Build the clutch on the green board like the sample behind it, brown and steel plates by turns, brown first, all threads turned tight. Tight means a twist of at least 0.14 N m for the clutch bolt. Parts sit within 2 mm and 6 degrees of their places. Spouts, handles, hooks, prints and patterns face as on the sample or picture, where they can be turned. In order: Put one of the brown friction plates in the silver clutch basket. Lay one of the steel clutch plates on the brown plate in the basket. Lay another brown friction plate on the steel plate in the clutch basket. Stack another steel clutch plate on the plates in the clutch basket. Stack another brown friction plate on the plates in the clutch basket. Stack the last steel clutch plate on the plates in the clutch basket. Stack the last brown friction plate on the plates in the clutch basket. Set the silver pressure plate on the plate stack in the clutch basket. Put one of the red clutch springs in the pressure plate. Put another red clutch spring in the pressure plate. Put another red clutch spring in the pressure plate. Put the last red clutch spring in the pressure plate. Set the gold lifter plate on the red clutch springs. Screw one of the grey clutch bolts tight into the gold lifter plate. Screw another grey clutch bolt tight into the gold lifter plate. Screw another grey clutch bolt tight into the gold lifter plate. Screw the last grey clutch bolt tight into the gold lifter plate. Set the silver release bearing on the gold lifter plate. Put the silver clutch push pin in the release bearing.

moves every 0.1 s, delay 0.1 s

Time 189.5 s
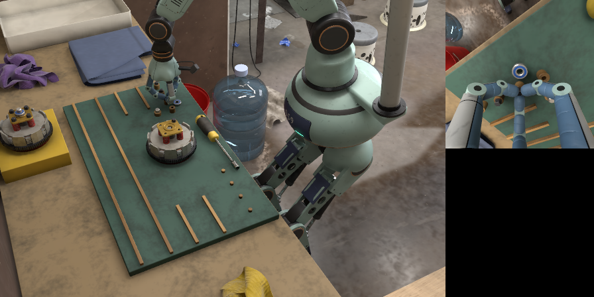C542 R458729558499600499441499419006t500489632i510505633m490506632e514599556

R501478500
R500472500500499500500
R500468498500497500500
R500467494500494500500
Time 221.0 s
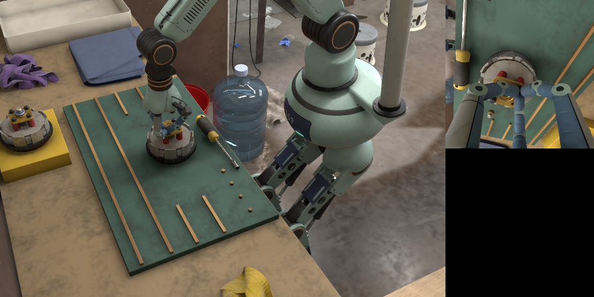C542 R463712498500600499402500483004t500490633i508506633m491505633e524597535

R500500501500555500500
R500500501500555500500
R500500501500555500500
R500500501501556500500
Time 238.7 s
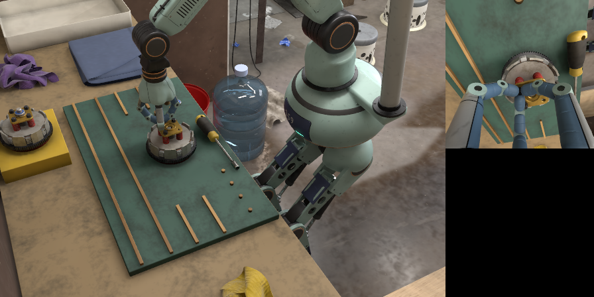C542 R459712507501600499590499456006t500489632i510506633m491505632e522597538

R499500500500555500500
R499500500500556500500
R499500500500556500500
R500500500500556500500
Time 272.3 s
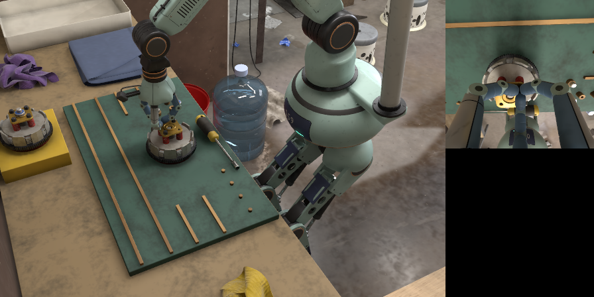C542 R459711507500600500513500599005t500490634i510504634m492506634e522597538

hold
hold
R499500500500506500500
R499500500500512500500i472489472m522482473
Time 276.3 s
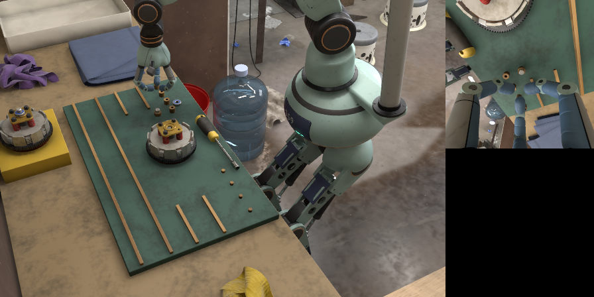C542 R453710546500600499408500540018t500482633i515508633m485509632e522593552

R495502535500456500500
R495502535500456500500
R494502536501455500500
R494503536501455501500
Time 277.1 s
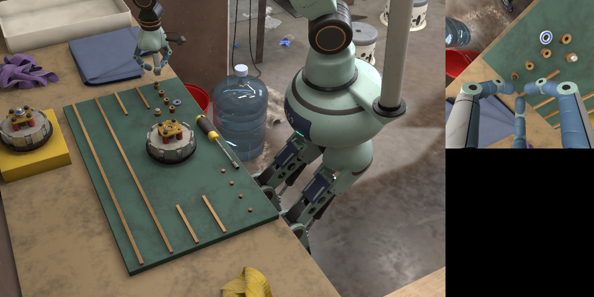C542 R448716576499600499435499424018t500482633i515508633m485509632e516597564

R500515504
R500506501
hold
hold
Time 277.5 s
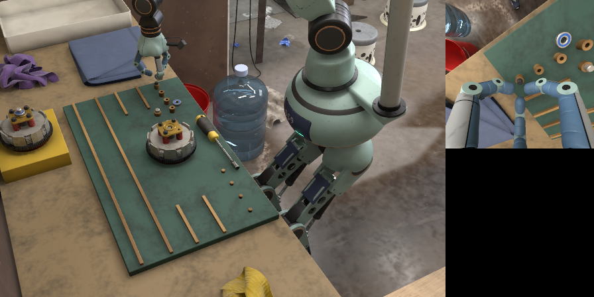C542 R448721578499600499441499419018t500482633i515508633m485509632e512600565

hold
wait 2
R500506500
R500512500
R499517500
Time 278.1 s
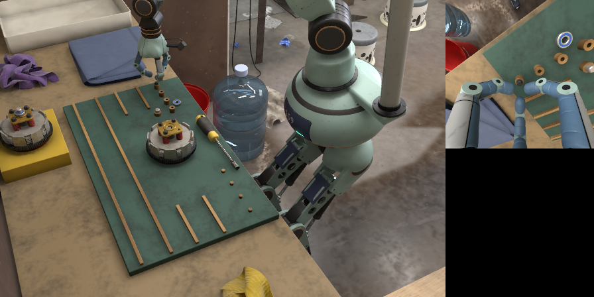C542 R448723578499600500441499419018t500482633i515508633m485509632e512601565

R499518500
R500512500
R501505500
hold
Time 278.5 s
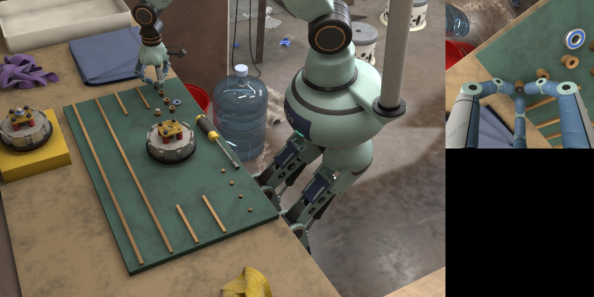C542 R448729578500600500441499419018t500482633i515508633m485509632e508604566

R500501500
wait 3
Rt500505500i495498500m504497500
hold
Rt500505500i495498500m504497500
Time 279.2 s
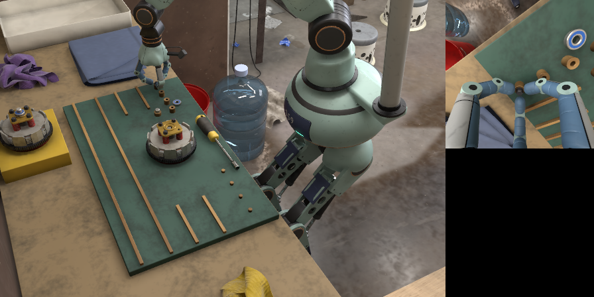C542 R448729578499600500441499419017t500483633i514508633m486509633e508604566

Rt500505500i495497500m504497500
Rt500505500i496497500m504497500
Rt500500499i499499499m501499499
Rt500502497i496497496m504498496
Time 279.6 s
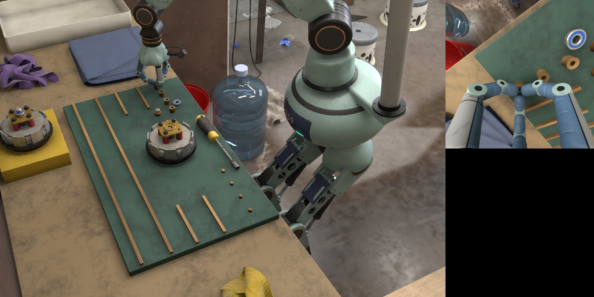C542 R448729578499600500441499419007t500489634i510506634m490506634e508604566

Rt500504496i493496494m507496494
Rt500505496i493496494
hold
hold
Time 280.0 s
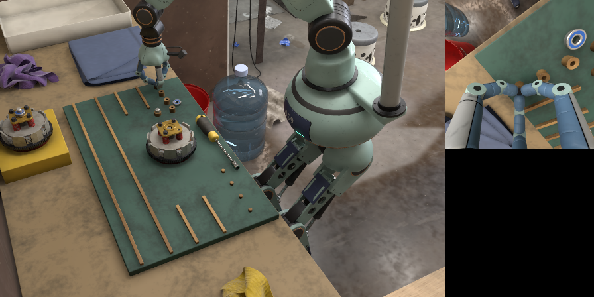C542 R448729578499600500441499419007t500488633i510506633m490506633e508604566

R500494500
R500486500
R500477500
R500471499500499500500
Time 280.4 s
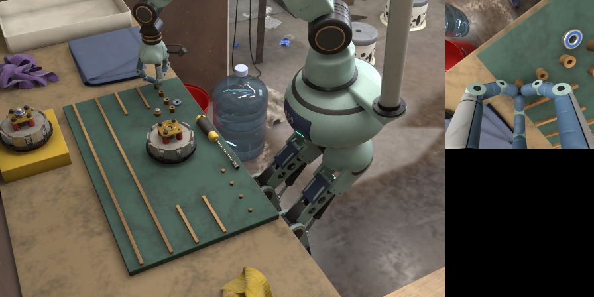C542 R448726578499600500441499419007t500488632i510506633m490506633e510603566

R501467497500497500500
R502466492500493500500
R506469482500484500500
R509475471500474500500
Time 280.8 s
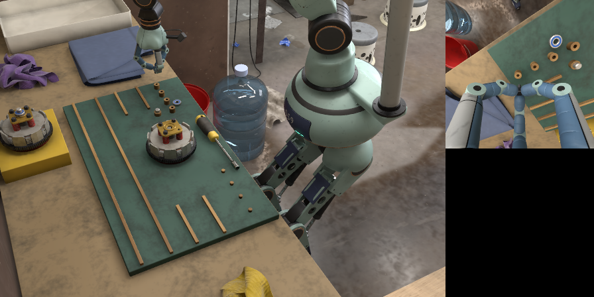C542 R448713577499600500445499416007t500488632i510506633m490506633e517596564

R512484461500466499500
R514493455500460499500
R514498453500458500500
R515499452500457500500
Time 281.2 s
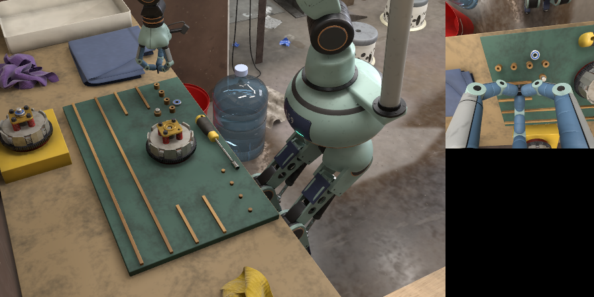C542 R453705561499600500490500400007t500488632i510506633m490506633e524591558

R515499452500458499500
R515499453500458499500
R515499452499457500500
R515499453499457500500
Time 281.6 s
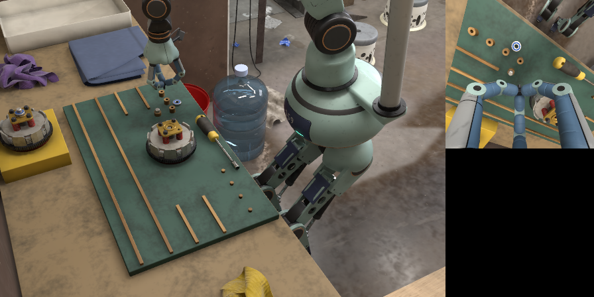C542 R460705540500600500552500415007t500488632i510506633m490506633e529589551

R515499453499458499500
R514499452499458499500
R514500454499459500500
R514500456499460500500
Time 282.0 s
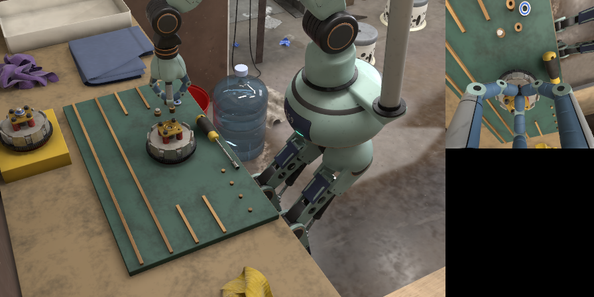C542 R466704519500600500593500464007t500488632i510506633m490506633e531589545

R511502464500468500500
R507504475500478500500
R504503487499488499500
R502502496499496499500
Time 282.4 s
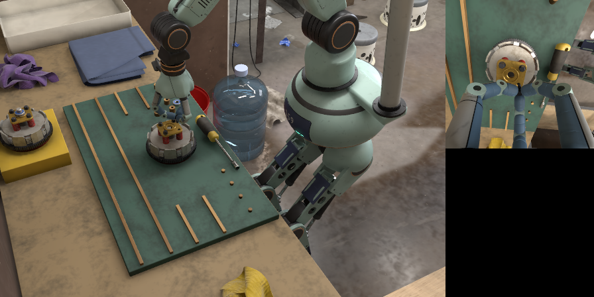C542 R471705503500600500599500511007t500488632i510506633m490506633e532590539

hold
hold
hold
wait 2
R499504501
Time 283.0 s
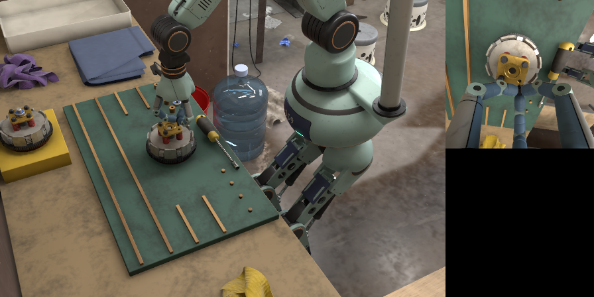C542 R472706502501600500599499515007t500488632i510506633m490506633e531591539

R499508501
R500509500
R500507500
R500506500
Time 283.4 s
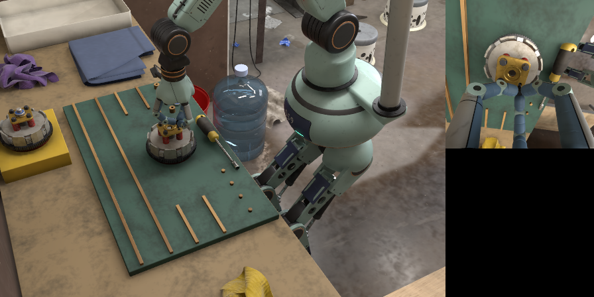C542 R472708502501600500599499515007t500488632i510506633m490506633e530592538

R500506500
R500506500
R500505500
R500504500t500504498i492496494m508497494
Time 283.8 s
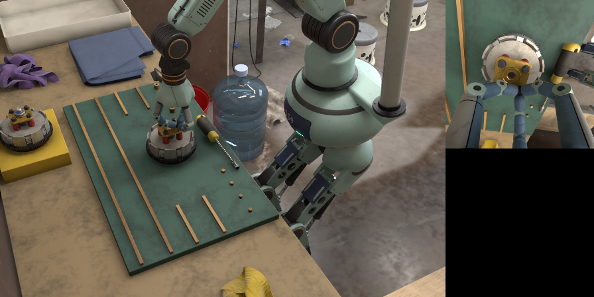C542 R472711502501600500599499515007t500489632i510506633m490506633e529592538

R500503500
hold
hold
R499501500500511500500
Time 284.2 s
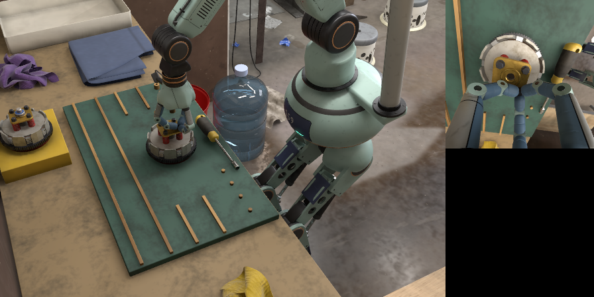C542 R472712502501600500599499515007t500489631i510506633m490506632e528593537

R499501500500524501500
R499501500500538501500
R499501500500549500500
R499501500500555500500t500502499
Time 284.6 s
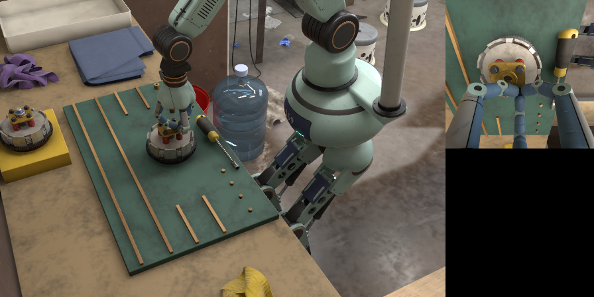C542 R472712502500600499598500482007t500490631i510506633m490506632e529593537

R499501500500557500500
R499501500500555500500
R499501500500555500500
R499501500500556500500
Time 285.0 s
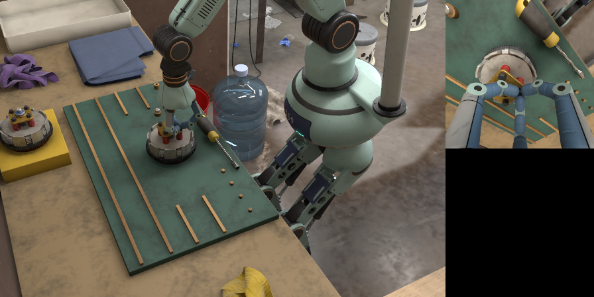C542 R472712502500600499554499416007t500489632i510506633m490507632e529593537

R499500500500557500500i491497493m508495494
R499500500500556500500
R499501500500556500500
R499500500500555500500
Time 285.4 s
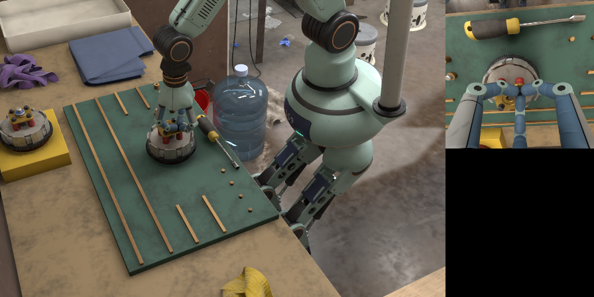C542 R472712502500600499475499403007t500489632i510505633m490506632e529593537

R499500500500555499500
R500500500500556500500
R500500501500555500500
R500500500500556500500
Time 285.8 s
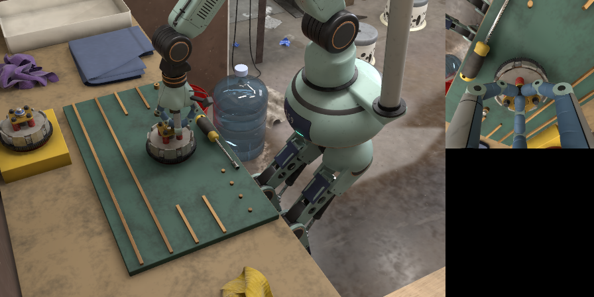C542 R472712502500600500412500453007t500489632i510506632m490506632e529593537

R500500500500556500500
R500500500500555500500
R500500500500554500500t500503499i490497494
R500500500500555500500
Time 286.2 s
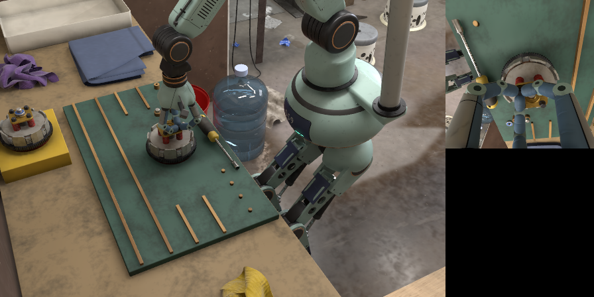C542 R472712502500600500406500534007t500489632i510506632m490506632e529593537

R500500500500555500500
R500500500500555500500
R500500500500555500500
R500500500500555500500
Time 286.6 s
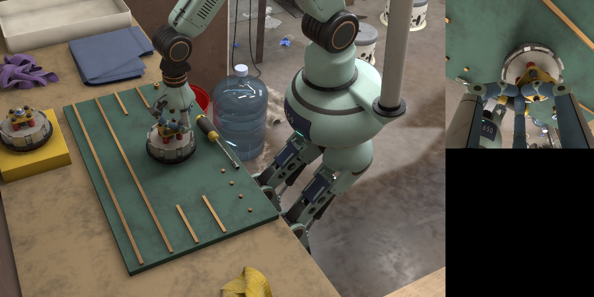C542 R472712502500600500461501592007t500489632i510506632m490506632e529593537

R500500500500551500500
R499500500501533500500
hold
hold
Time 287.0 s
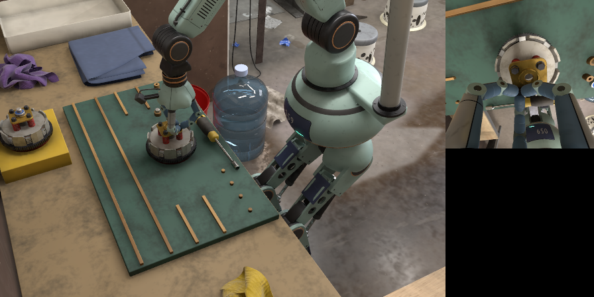C542 R472712502500600500529500596007t500489632i509506632m490506633e528593537

hold
Rt500501500i496499498m505498497
R500499499499496500500t500500499i500499500m501500500
R500499500499485500500t500498500i502501500m498501500
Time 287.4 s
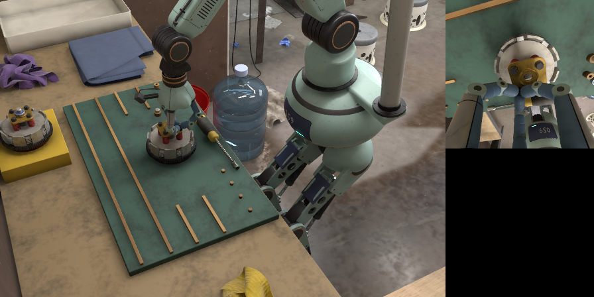C542 R472712502500600500529500596006t500489632i508506632m489506633e528593537

R500500500500472500500t500496500i503501500m497502500
R500501500500460500500
R500500500500450500500t500498500i503502500
R500500500500446500500i503501500
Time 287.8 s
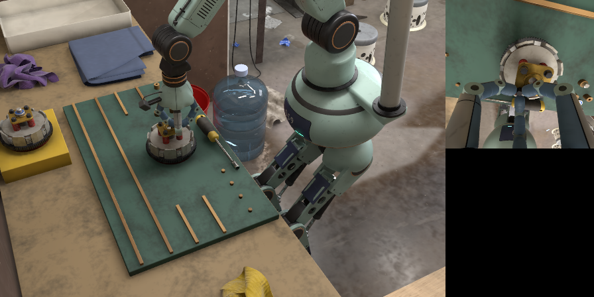C542 R472712502500600500482501598012t500485632i510507632m487507633e529593537

R500500500500445500500
R500500500500444500500
R500500500500445500500i501500501
R500500500500445500500
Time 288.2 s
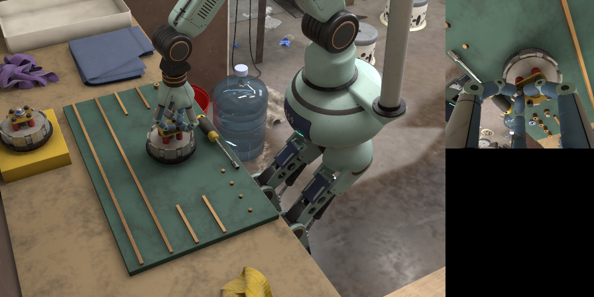C542 R472712502500600500415500553014t500485632i513508632m487508633e529593537

R500500500500444500500
R500500500500445500500
R500500500500445499500t500500501
R500500500500445499500
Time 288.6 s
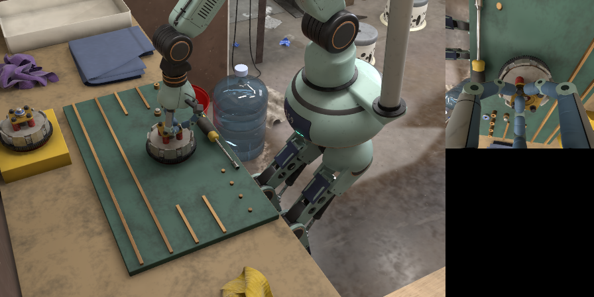C542 R472712502500600500404500473015t500485632i514508633m487508633e529593537

R500500500500445500500
R500500500499445500500
R500500500500444500500
R500500500500444500500
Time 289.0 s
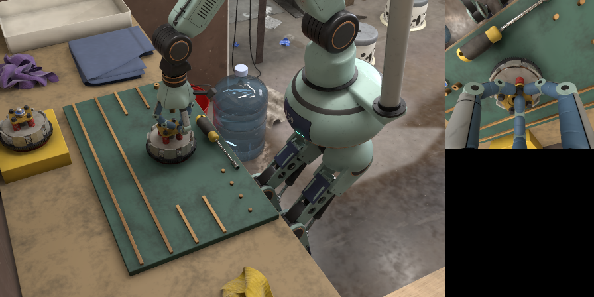C542 R472712502500600499455499411015t500485633i514508633m487508633e529593537

R500500500500444500500
R500500500500445500500
R500500500500445500500
R500500500500445500500
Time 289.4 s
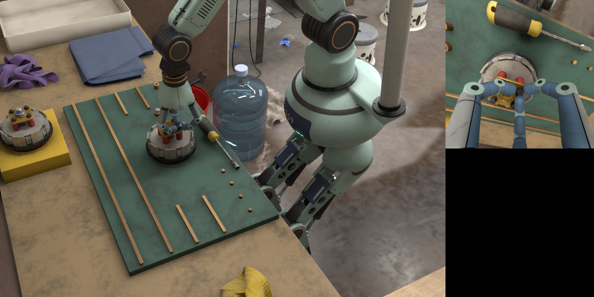C542 R472712502500600500535500406015t500485633i514508633m487508633e529593537

R500500500500444500500
R500500500500444500500
R500500500499444500500
R500500500499446500500
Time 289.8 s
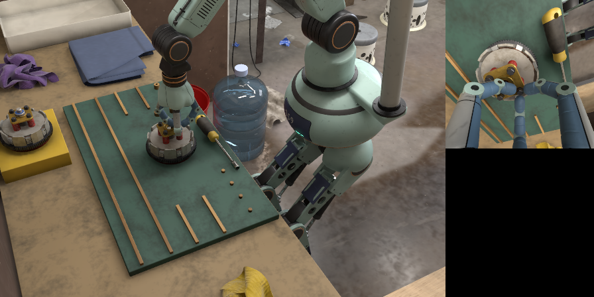C542 R472712502500600500593500464015t500485633i514508633m487508633e529593537

R500500500500449500500
R500500500500467500500
R500500500500488500500
hold
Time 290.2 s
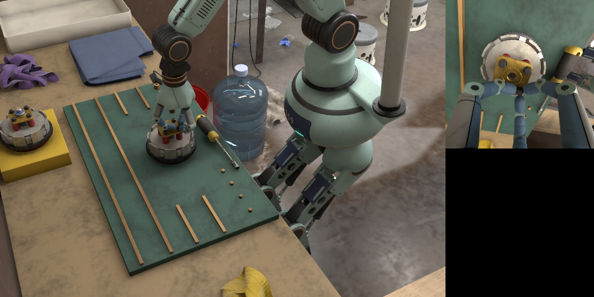C542 R472712502501600499598500522015t500485633i514508633m487508633e529593537

hold
R500500500500502500500t500505500i495497500m505497500
R500500500500505500500
R500500500500515500500t500505500
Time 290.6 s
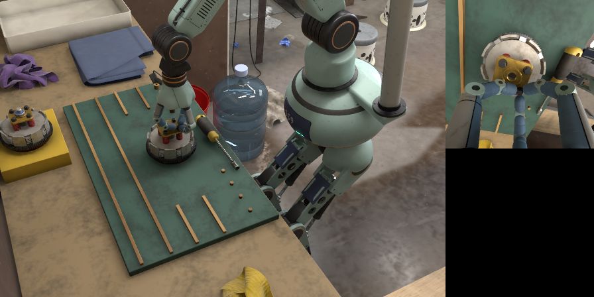C542 R472712502500600500598500520010t500487633i512507633m489507633e529593537

R500500500500527500500i495497499m501500499
R500500500500540500500t500503497i496498496m505497496
R500501500500550500500t500505495i492496493m508495493
R500501500500555500500t500508494i489494491m511492491
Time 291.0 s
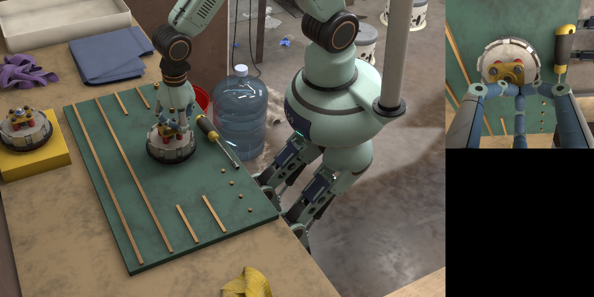C542 R472712502500600499596499473005t500490633i509505633m491506633e529593537

R500500500501555500500t500507495
R499500500501555500500i490494492m511494492
R499500500500555500500
R499500500500555500500
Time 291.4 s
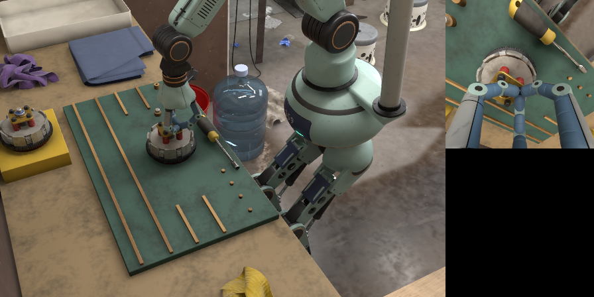C542 R472712502500600500546500411005t500490632i509505632m491505632e529593537

R499500500500556500500
R499500500500556500500
R499500500500556500500
R499500500500556500500
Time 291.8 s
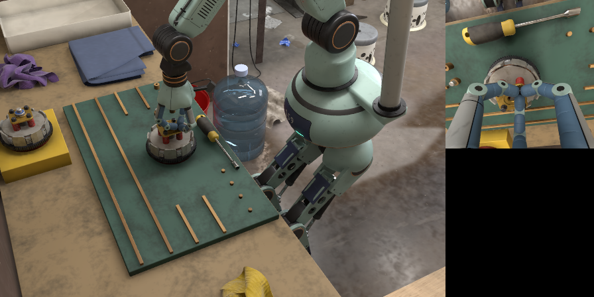C542 R472712502500600500465500406005t500490632i509505632m491505632e529593537

R499500500500555500500
R499500500500555500500
R499500500500555500500
R499500500500555500500
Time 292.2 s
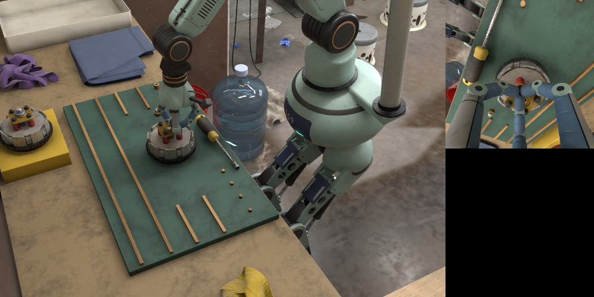C542 R472712502500600500407500462005t500490632i509505632m491505632e529593537

R499500500500555500500
R499500500500555500500
R499500500500556500500
R499500500500555500500
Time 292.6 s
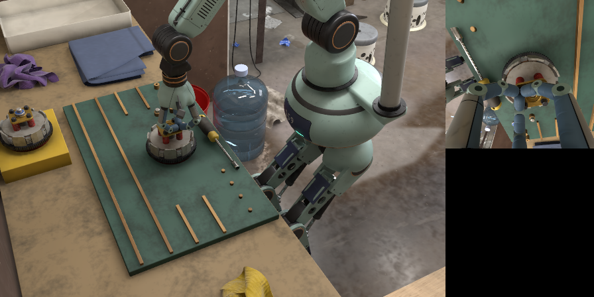C542 R472712502500600500409501542005t500490632i509505632m491505632e529593537

R499500500501556500500
R499500500501555500500
R499500500500556500500
R499500500500556501500
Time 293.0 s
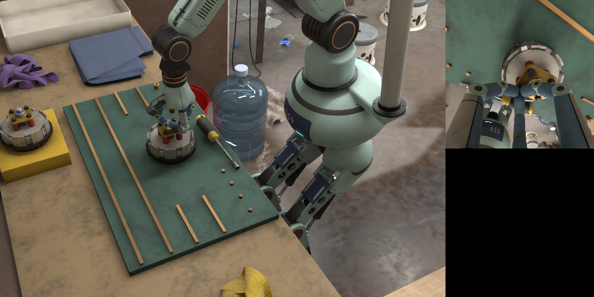C542 R472712502501600500471500596005t500490632i509505632m491505632e528593537

R500500500500552500500
R500500500500532500500
R499500500500511500500
Rt500506496i492495493m509496493
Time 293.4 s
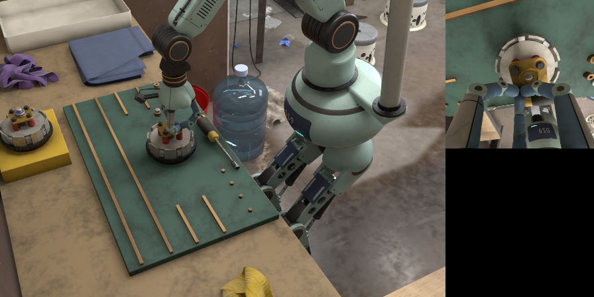C542 R472712502500600499530500596005t500490632i509505632m491505632e529593537

Rt500505497i493495494m508496494
Rt500504498i494496496m507497496
R500500500500499500500t500501499i498499498m502499498
R500500500500496500500t500499500i501501500m499500500
R500500500500485500500t500496500i503502500m497502500
R500500500500472500500t500495500i504502500m496502500
